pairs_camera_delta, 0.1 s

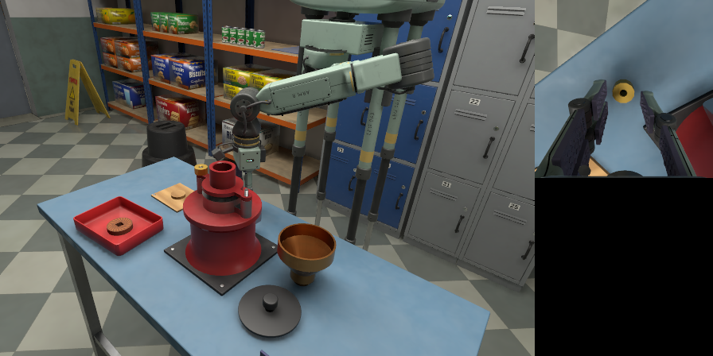R -58 45 901, -5 88 47, 27 46 -84, 37. Camera 512, 5 -88 -47

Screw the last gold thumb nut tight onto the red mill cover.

position x=-1 y=+3 z=+1 rotation rx=+0.0 ry=+0.1 rz=+0.2
